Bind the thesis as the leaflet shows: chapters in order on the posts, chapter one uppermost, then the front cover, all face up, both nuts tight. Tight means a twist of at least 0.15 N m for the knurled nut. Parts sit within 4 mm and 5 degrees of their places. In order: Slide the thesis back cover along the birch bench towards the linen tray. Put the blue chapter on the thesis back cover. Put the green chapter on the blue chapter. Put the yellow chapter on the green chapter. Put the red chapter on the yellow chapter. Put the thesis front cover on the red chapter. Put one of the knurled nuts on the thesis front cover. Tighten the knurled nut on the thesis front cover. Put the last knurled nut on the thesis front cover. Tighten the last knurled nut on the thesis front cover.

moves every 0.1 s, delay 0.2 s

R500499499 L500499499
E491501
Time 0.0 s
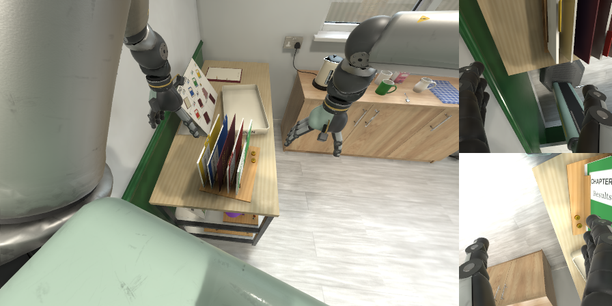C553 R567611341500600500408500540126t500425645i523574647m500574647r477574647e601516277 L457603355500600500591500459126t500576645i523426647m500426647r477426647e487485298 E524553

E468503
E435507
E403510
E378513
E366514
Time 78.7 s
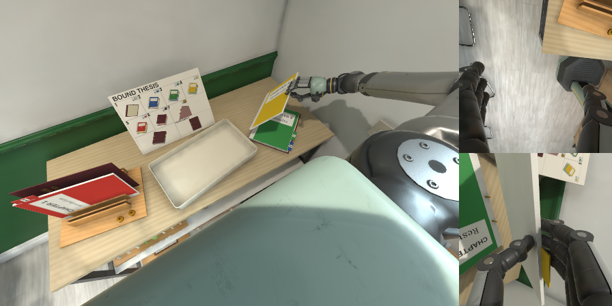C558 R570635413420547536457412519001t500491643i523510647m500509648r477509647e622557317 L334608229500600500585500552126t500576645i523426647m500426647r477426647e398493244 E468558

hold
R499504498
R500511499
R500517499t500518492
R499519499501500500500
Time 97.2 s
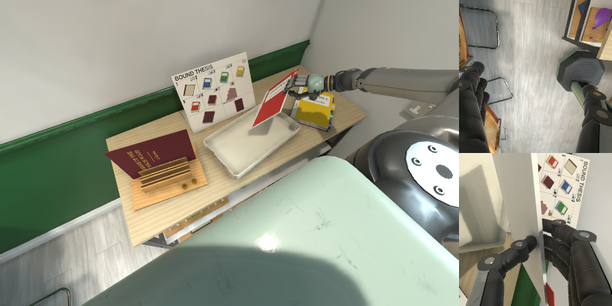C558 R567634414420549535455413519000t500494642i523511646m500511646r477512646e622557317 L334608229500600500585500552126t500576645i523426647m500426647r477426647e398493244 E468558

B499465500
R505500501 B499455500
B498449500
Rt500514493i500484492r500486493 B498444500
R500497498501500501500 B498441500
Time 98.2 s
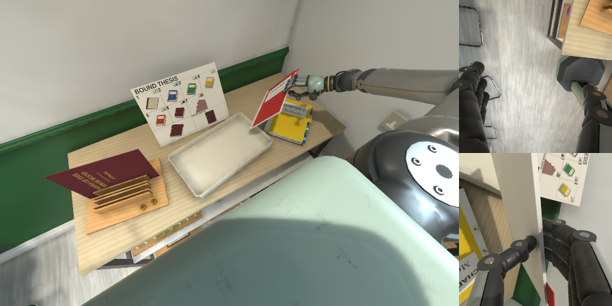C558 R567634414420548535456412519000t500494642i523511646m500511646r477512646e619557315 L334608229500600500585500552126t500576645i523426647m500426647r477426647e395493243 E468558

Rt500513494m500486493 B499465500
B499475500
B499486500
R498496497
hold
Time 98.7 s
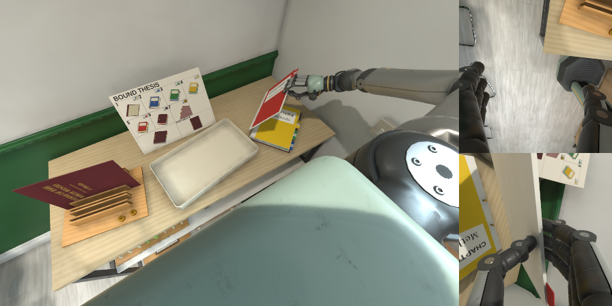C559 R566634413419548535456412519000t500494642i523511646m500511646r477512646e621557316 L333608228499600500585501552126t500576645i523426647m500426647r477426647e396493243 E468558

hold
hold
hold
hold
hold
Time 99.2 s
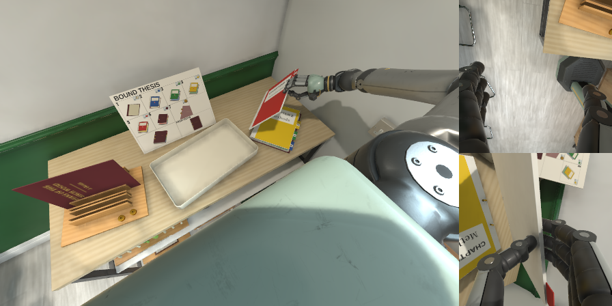C558 R567634414420548535455412519000t500494642i523511646m500511646r477512646e622557318 L335608229500600500585500552126t500576645i523426647m500426647r477426647e399493244 E468558

hold
hold
Rt500512495i500483491r500485493
R501500498
R503508499500500501500
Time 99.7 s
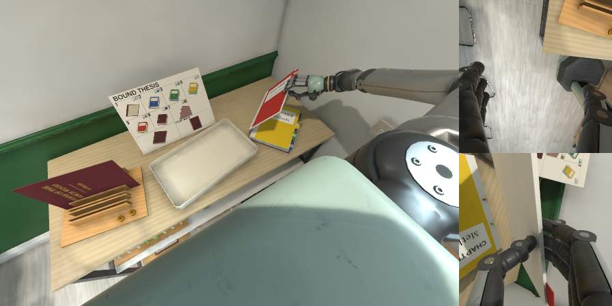C558 R567634414420548535456412519000t500494642i523511646m500511646r477512646e622557317 L334608229500600500585500552126t500576645i523426647m500426647r477426647e398493244 E468558

R503515500499500501500
R504519500499501501500
R504518499499501501500e487509513
R505516497499500500500e491510510
R506513495499500499500e494508506
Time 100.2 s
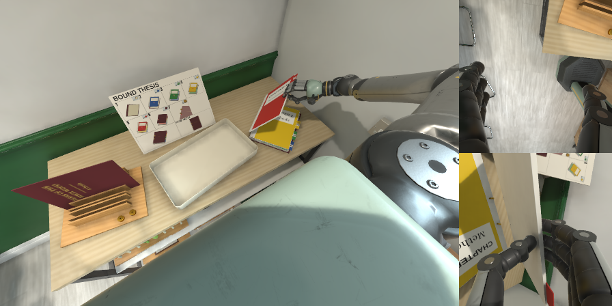C558 R569642415419548535457412521000t500493642i523510646m500511646r477512646e618558322 L334608229500600500585500552126t500576645i523426647m500426647r477426647e398493244 E468558

R508508495499500498500e499503501
R510506495499500495500e502499498
R512507494498499493500e502496498
R510508494498499492500e502496499
R511509494497499492500
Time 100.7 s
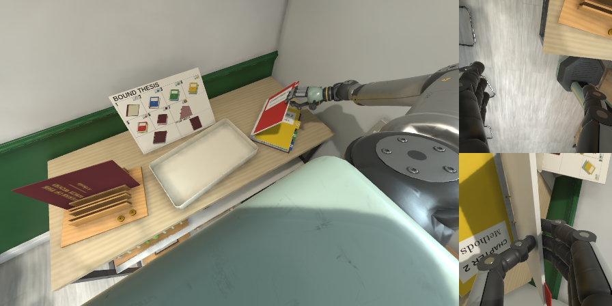C558 R573649413422554533451416523000t500493643i523510646m500511646r477511646e616561324 L334608228500600500585500552126t500576645i523426647m500426647r477426647e398493244 E468558

R510508494497499492500
R508507494498499493500
R506507495498499495500t500516492i500485492m500489495r500489494
R505507496498499495500
R504507497498500495500
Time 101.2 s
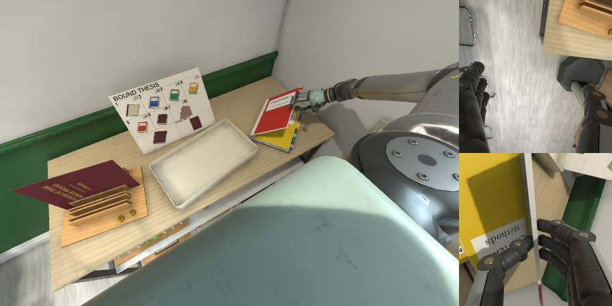C558 R579655411430566528439425526001t500491644i523509645m500509645r477509645e617559324 L334608229500600500585500552126t500576645i523426647m500426647r477426647e398493244 E468558

R503506498498500495500
R504506497499500495500
R503505497499500496500
R502504498499500497500t500518491i500487494m500491496r500491496
hold
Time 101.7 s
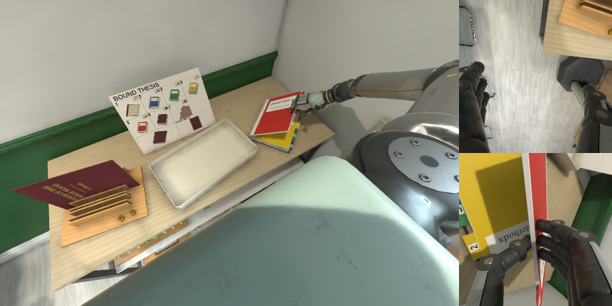C558 R581660410436573526433431528001t500490644i523508644m500508644r477508644e616559325 L334608229500600500585500552126t500576645i523426647m500426647r477426647e398493244 E468558

hold
R499503499499499498500t500517492i500489495m500493497r500493497
R500509499498499496500t500507497i500495498m500497499r500497499
R502516498498500494500t500499500i500501500m500501500r500501500
R503520498498500494500
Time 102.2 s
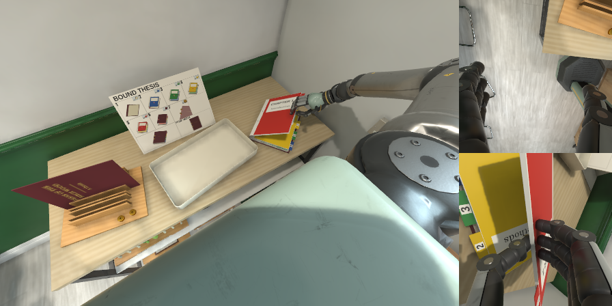C558 R582662409439576524430435529002t500489645i523508644m500508644r477508644e614560327 L334608229500600500585500552126t500576645i523426647m500426647r477426647e398493245 E468558

R502521498498500495500t500501499i500502500m500502500
R504522497498500495500t500501499i500502500r500501500
R503521497498500495500t500501499i500503500m500503500r500502500
R502520498498500495500t500497499i500507501m500508501r500507501
R500517498498500495500t500494498i500512502m500514502r500513502
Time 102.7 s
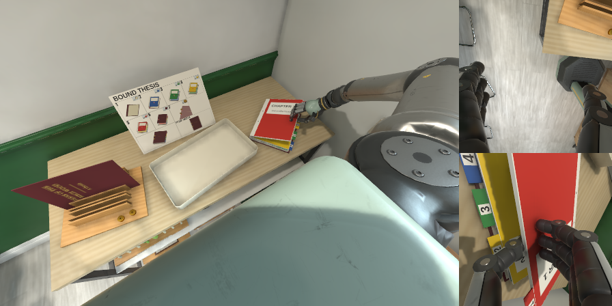C558 R585673408446582521425442532010t500483646i523510644m500511644r477511644e611562330 L334608229500600500585500552126t500576645i523426647m500426647r477426647e398493244 E468558

R500515499498500496500t500494498i500513502m500515502r500515502
R502512498499500497500t500494498i500508501m500507501r500508501
R504509497499500497500t500496499i500503501m500501501r500501501
R507504496m500498500r500497500
R508501494500500498500m500498500
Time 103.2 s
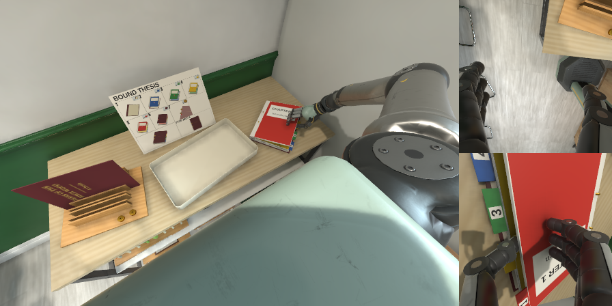C558 R586683407452586519421448533034t500474644i523523646m500525646r477526646e606567333 L334608228500600500585500552126t500576645i523426647m500426647r477426647e399493244 E468558

R510495494499500496500
R510487495497500493500t500502500e505490497
R504475498496497488500t500503501e504485500
R496464499495491485500
R488458502496481485500
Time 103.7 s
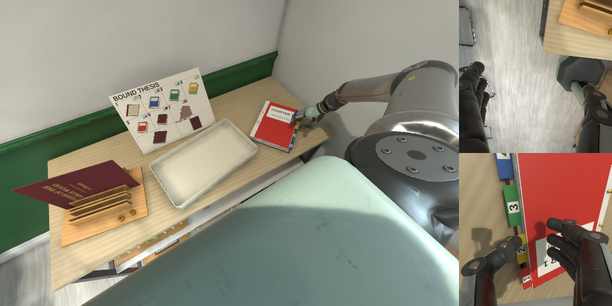C558 R591678406462591515415459533032t500473644i523523647m500523646r477523646e607563333 L334608229500600500585500552126t500576645i523426647m500426647r477426647e398493244 E468558

R482458503497473486500
R474463500498471487500e480488516
R465468495499472489500
R454477485500475493500
R443483478501477497500
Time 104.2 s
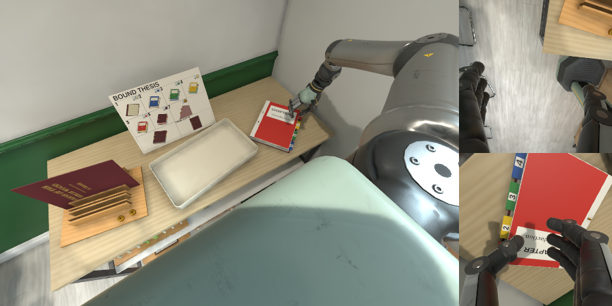C558 R583660406481598500402481497030t500475645i523523647m500523646r477523646e603555338 L334607228500600500585500552126t500576645i523426647m500426647r477426647e399492244 E468558

R441488475501479499500
R439488475501480499500
R439488475501480499500
R438488475501479499500e478490515
R439488476501479499500
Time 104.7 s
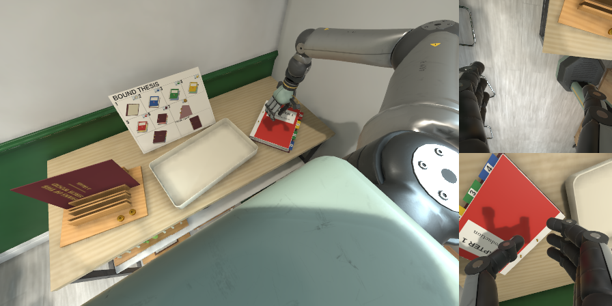C558 R552651395488599497411487456030t500475645i523523647m500523646r477523646e600551340 L334607229500600500585500552126t500576645i523426647m500426647r477426647e399493244 E468558

R438488475502479499500
R440489475502480499500
R440488475501480499500e459488517
R440487475501479499500e453484516
R440487476501479499500e449487514
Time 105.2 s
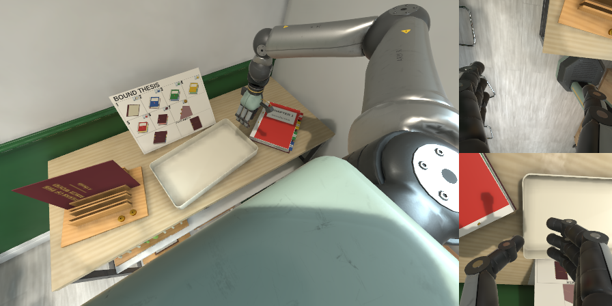C558 R515646380492600495438491422030t500475645i523523647m500523646r477523646e581545350 L335608228500600500585500552126t500576645i523426647m500426647r477426647e399493244 E468558

R440488476501480499500e447490511
R440489475502480499500e444493508
R440488475502480499500e442493504
R440488475501480499500e439491499
R440488476501479499500e438492494
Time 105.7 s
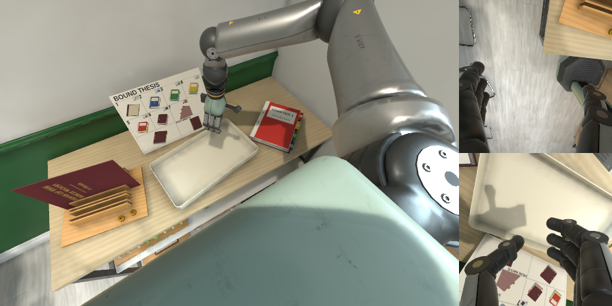C558 R481640366496600496473495404030t500475645i523523647m500523646r477523646e551540355 L335609228500600500585500552126t500576645i523426647m500426647r477426647e399493244 E468558

R440488476502479499500e438492489
R440488475502480500500e438493484
R440488475502480500500e437493478
R441488476502479499500
R443488477502480499500
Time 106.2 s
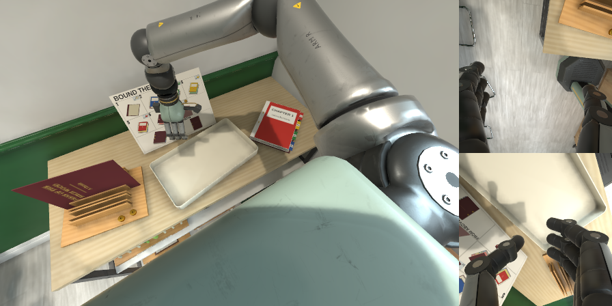C558 R451634354499600498508498400030t500475645i523523647m500523646r477523646e524536350 L335608228500600500585500552126t500576645i523426647m500426647r477426647e400493244 E468558

R454490481501484500500
R469493486501489500500
R486496493501494501500
R498498498
hold
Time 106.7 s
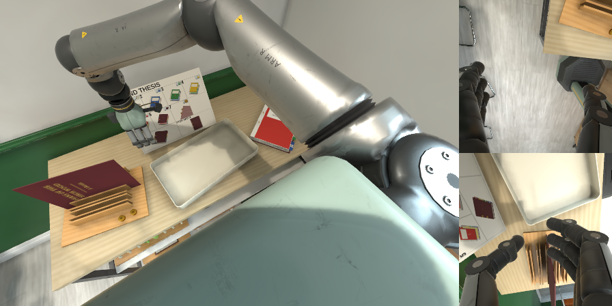C558 R426630344502600500538499407030t500475645i523523647m500523646r477523646e496534334 L335609229500600500585500552126t500576645i523426647m500426647r477426647e400493245 E468558

R502499500
hold
B500505500
B500514500
B501524500
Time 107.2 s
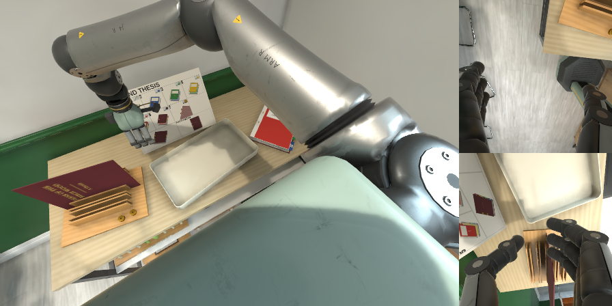C558 R426630344501600500538500407030t500475645i523523647m500523646r477523646e496534334 L335608228500600500585500552126t500576645i523426647m500426647r477426647e400493244 E468558

B501533501
B501541501
B501548501
B502553502
L501499499 B502556502
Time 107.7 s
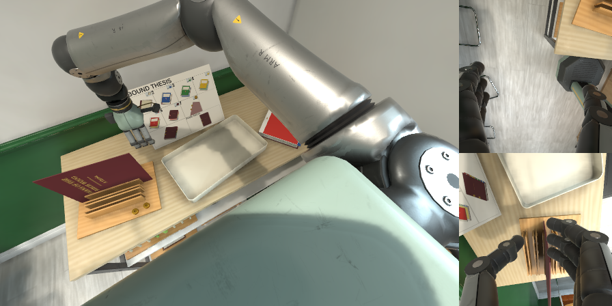C558 R426630344501600500538500407030t500475645i523523647m500523646r477523646e498534335 L335608228500600500585500552126t500576645i523426647m500426647r477426647e401493245 E468558

B501557501
B501557501
B501555501
B501550502
B501545502
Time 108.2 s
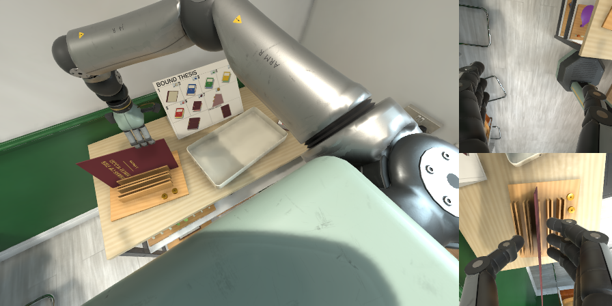C558 R426630344501600500538500407030t500475645i523523647m500523646r477523646e499534336 L335609228500600500585500552126t500576645i523426647m500426647r477426647e403493246 E468558

B501538501
B501530500
B501521500
B500511500
hold
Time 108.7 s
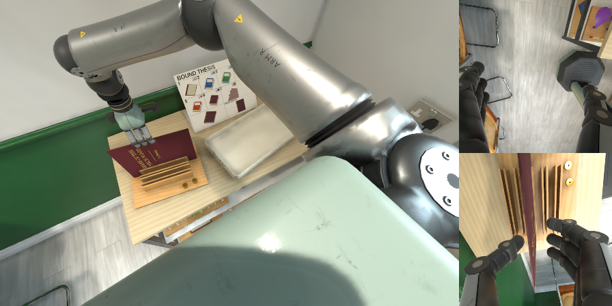C558 R427630344501600500538500407030t500475645i523523647m500523646r477523646e499534335 L336609229500600500585500552126t500576645i523426647m500426647r477426647e402493246 E468558

hold
hold
hold
hold
hold
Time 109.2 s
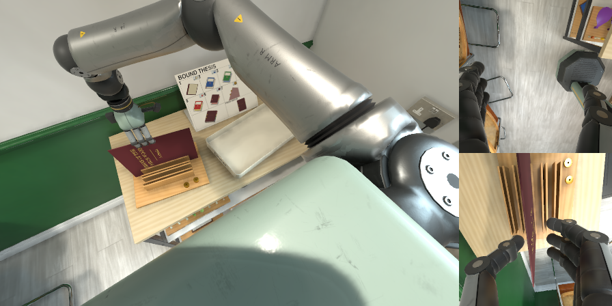C558 R426629344501600500537500407030t500475645i523523647m500523646r477523646e496534334 L335608229500600500585500552126t500576645i523426647m500426647r477426647e399493244 E468558

hold
hold
hold
R502501503t500504500i500496500m500497500r500497500
R501504506t500505500i500494500m500495500r500496500
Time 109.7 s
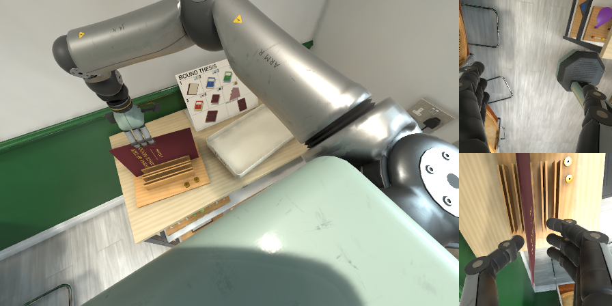C558 R426630344501600500538500407030t500475645i523523647m500523646r477523646e496534334 L335608229500600500585500552126t500576645i523426647m500426647r477426647e400493245 E468558

R501508509500500501500t500505500r500496500
R501511510t500505500i500494500m500495500r500496500
R502514507500501501500t500505500i500495500m500495500r500496500
R502515503t500504500m500495500r500496500
R502513500t500503499i500498499m500499500r500499500
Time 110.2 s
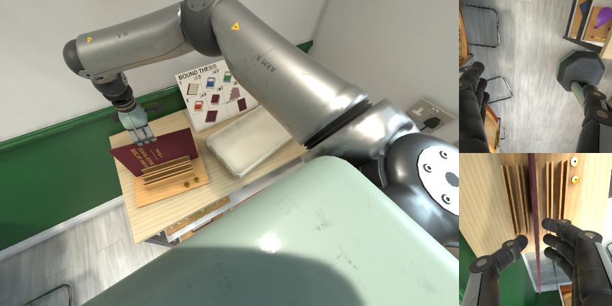C558 R426634348500600500537500407019t500481645i523516647m500517646r477518646e496536334 L335608228500600500585500552126t500576645i523426647m500426647r477426647e400493245 E468558

R501508499t500510497i500494498m500496499r500495499
Rt500501500i500499500m500499500r500498500
Rt500504498i500498499m500497499r500498499
R502500500t500497502i500502501m500501501r500500501
hold
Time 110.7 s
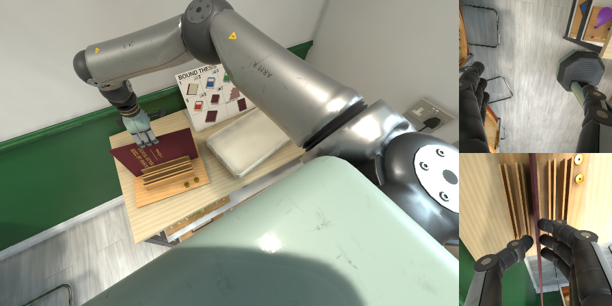C558 R426639348500600500537500407008t500488644i523512646m500513646r477513646e495540335 L335608228500600500585500552126t500576645i523426647m500426647r477426647e400493245 E468558

R502499500
Rt500499500
hold
R502498499
hold
hold
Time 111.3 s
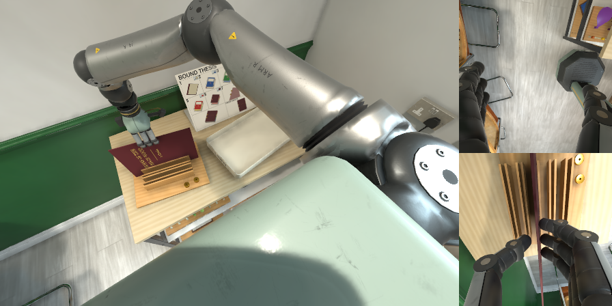C558 R426639349500600500537500407011t500485645i523514647m500514647r477514647e495540335 L335608228500600500585500552126t500576645i523426647m500426647r477426647e400493245 E468558

hold
Rt500503500i500496500m500495500r500496500
Rt500505500i500494500m500494500r500494500
Rm500494499
R502500500t500505500i500500499m500499499r500499499
Rt500505500
Rt500503500i500498499m500498499r500498499
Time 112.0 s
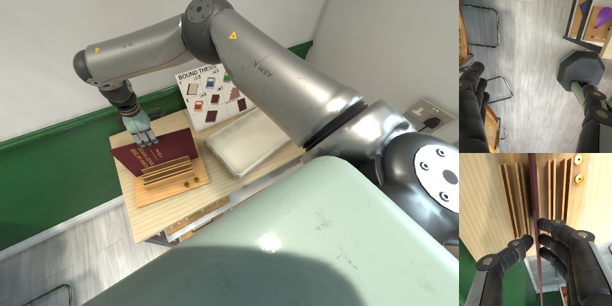C558 R426639348500600500537500407003t500489645i523510647m500510647r477510647e495540335 L335608229500600500585500552126t500576645i523426647m500426647r477426647e400493245 E468558

Rt500506497i500494498m500494498r500494498
R502499500t500514492i500488496m500488496r500488496
Rt500522485i500484493m500484493r500484493
Rt500522486i500485494
Rr500485494
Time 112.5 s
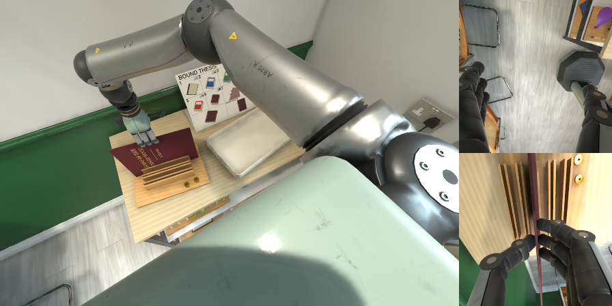C558 R426639348500600500537500407000t500493644i523509646m500509647r477509646e495540335 L335608229500600500585500552126t500576645i523426647m500426647r477426647e400493245 E468558

hold
R502495501
R502491501
R504482502
R508470502 L502499499
R519466506
R533469511
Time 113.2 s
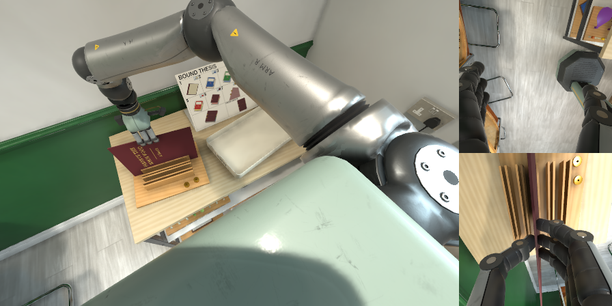C558 R427635349500600500537500407000t500493644i523508646m500508646r477508647e498536336 L335608228500600500585500552126t500576645i523426647m500426647r477426647e400493244 E468558

R545478516
R555488521499501500500
R559495523498507501500e552493521
R559496525497515501500
R559495527496522502500
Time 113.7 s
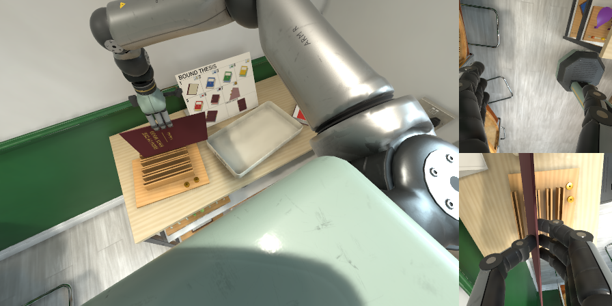C558 R448623358499600499535500406000t500494643i523508646m500508646r477508647e522528347 L335608228500600500585500552126t500576645i523426647m500426647r477426647e400493245 E468558

R559495527496528503500
R559495528495532503500
R560495529494533503500
R559495528494532504500e554506497
R559495528495532504500
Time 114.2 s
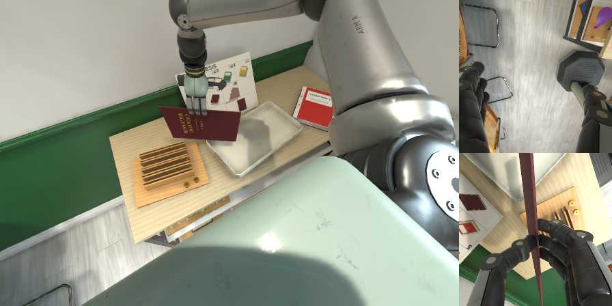C558 R479621373492599494486493401000t500494643i523508646m500508646r477508647e556532353 L335609228500600500585500552126t500576645i523426647m500426647r477426647e399493244 E468558

R558494528495532503500e545504491
R558494528495532503500e540503489
R558494528495532503500e537506488
R559494528495533503500e534510488
R557494528495532504500t500521488i500485493m500486494r500485493e529509488
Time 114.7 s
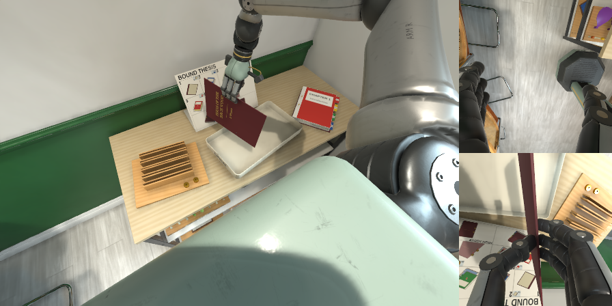C558 R511618390480598492433481429000t500494643i523508646m500508646r477508647e583534347 L335608228500600500585500552126t500576645i523426647m500426647r477426647e399493244 E468558

R557494527495532504500e524508489
R556495526495532504500e520508490
R553497524495530505500e517508491
R545501518497525508500
R535506510500519511500
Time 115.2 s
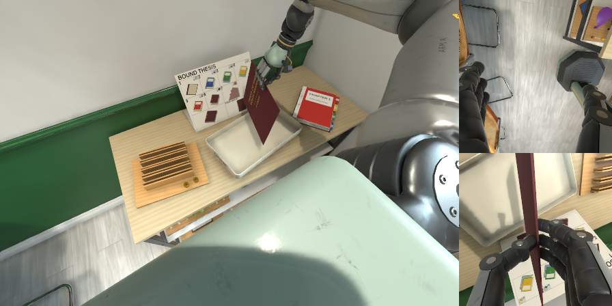C558 R542616406469595498406469483000t500494643i523508646m500508647r477508647e597539340 L335608228500600500585500552126t500576645i523426647m500426647r477426647e398493244 E468558

R527510504502514515500
R521512500504510517500
R520513498504509518500
R519513498504509519500
R518514498505509519500
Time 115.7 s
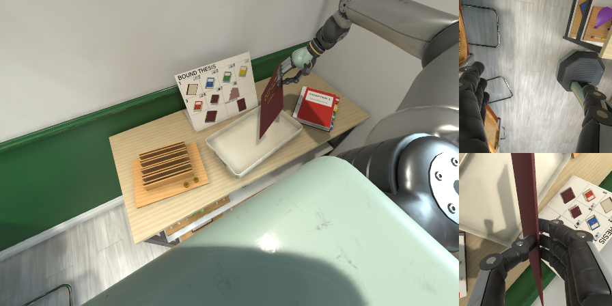C558 R558622411447584510417446511000t500494643i523508646m500508647r477508647e613550328 L334608228500600500585500552126t500576645i523426647m500426647r477426647e398493244 E468558

R518514498505510519500
R517514498505510518500
R517514497505509518500
R514511497504507515500
R509507497503505511500t500520489r500484492
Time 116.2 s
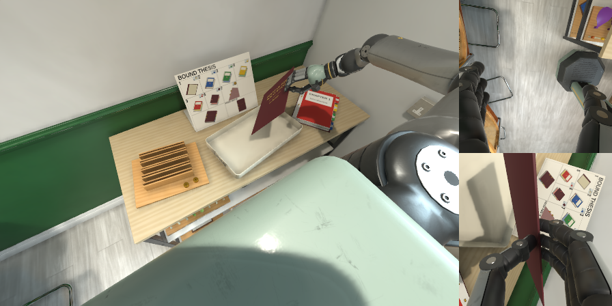C558 R567629411427563526440422519000t500494643i523508647m500508647r477508647e622556317 L334608229500600500585500552126t500576645i523426647m500426647r477426647e398493244 E468558

R504503498502503506500
hold
R499498498501500501500
R499498497501500501500
hold
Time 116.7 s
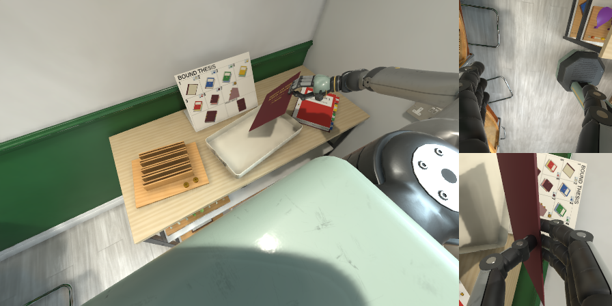C558 R572632411420549535456413520000t500494643i523509647m500508647r477508647e624558313 L334609229500600500585500552126t500576645i523426647m500426647r477426647e398493244 E468558

hold
hold
hold
R498497498t500519490i500484492m500485493
R497497498
hold
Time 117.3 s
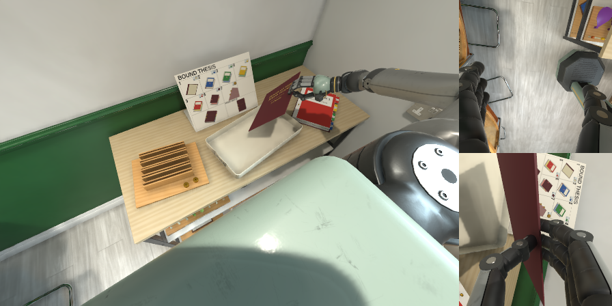C558 R571633411420548535456412519000t500494643i523509647m500508647r477508647e624558313 L334608229500600500585500552126t500576645i523426647m500426647r477426647e398493244 E468558

hold
hold
B500497500
B500489500
B499479500
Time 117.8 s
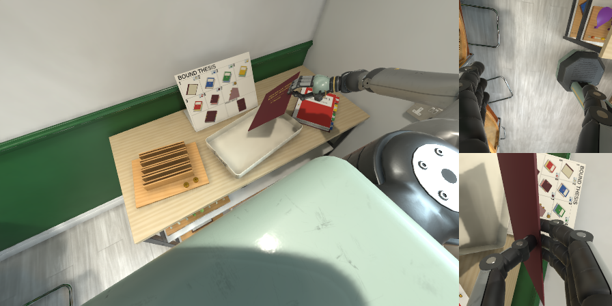C558 R571632411420548535456412519000t500494643i523508647m500508647r477508647e624558313 L334609229500600500585500552126t500576645i523426647m500426647r477426647e398493244 E468558

B499468499
B499459499
B499451498
B498446498
R501499499 B498443499
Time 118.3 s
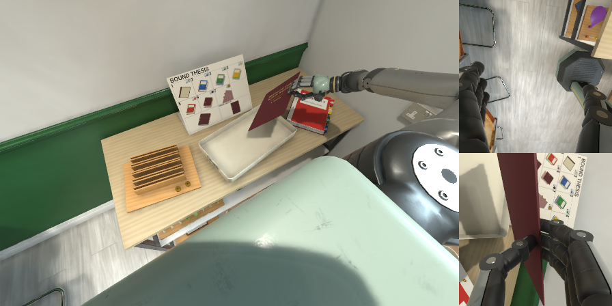C558 R571632411420548535456412519000t500494643i523508647m500508647r477508647e628558315 L335609229500600500585500552126t500576645i523426647m500426647r477426647e402493247 E468558

Rt500518491r500483491 B498440499
B499440498
B499443498
B498446499
B498452499
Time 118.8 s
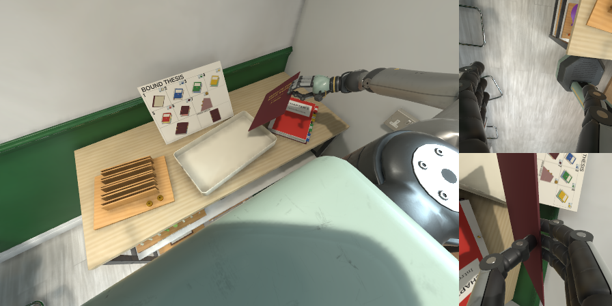C558 R571632411420548535456412519000t500494643i523508647m500508647r477508647e627558315 L334608229500600500585500552126t500576645i523426647m500426647r477426647e401493246 E468558

B499460499
B499469499
B499479499
B500490499
hold
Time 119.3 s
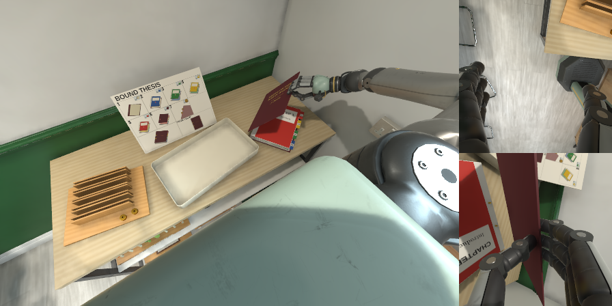C559 R570633411419548535456412519000t500494643i523508647m500508647r477508647e624558312 L333608228499600500585501552126t500576645i523426647m500426647r477426647e397494244 E468558

hold
hold
hold
hold
Rt500517491i500483491
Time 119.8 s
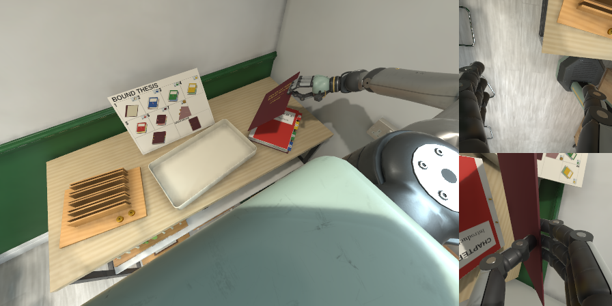C558 R571632411420548535456412519000t500494643i523508647m500508647r477508647e625558313 L334609229500600500585500552126t500576645i523426647m500426647r477426647e399493245 E468558

hold
hold
R499499498
R501505499
R501512501
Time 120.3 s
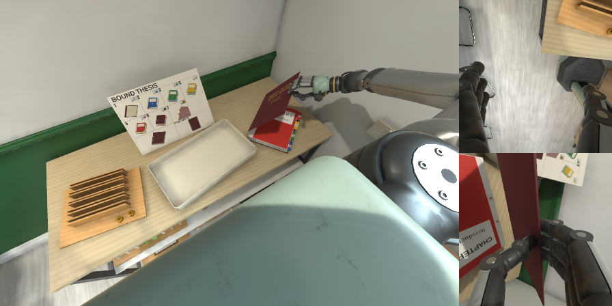C558 R571632411420548535456412519000t500494643i523508646m500508647r477508647e624558313 L334609229500600500585500552126t500576645i523426647m500426647r477426647e398493244 E468558

R502518503501500500500
R502521503
R502519502501500499500e484504520
R502515499e488509512
R505511496500500499500e494508506
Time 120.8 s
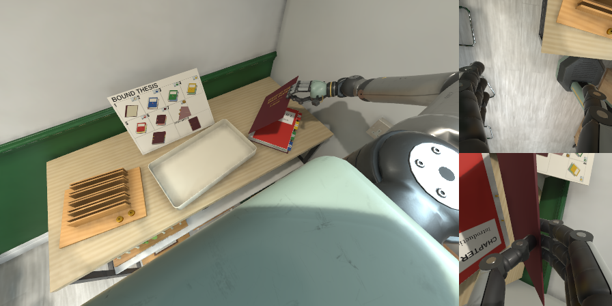C558 R572641413420548535456412519000t500494643i523508646m500508647r477508647e619558321 L334608229500600500585500552126t500576645i523426647m500426647r477426647e398493244 E468558

R507508494
R509507494499501497500
R510509493498501495500
R510509494498500495500
R511511494497500494500
